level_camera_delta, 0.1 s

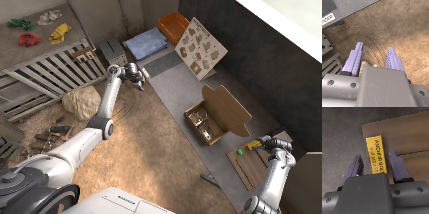R 668 851 70, 31 94 14, 41 0 -91, 54. L -137 743 450, 11 98 18, -2 18 -98, 48. Base. Camera 1730, 0 93 36, 100 0 0

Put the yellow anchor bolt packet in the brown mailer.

R504528504501499500500 L500500500500500500500 B500500500
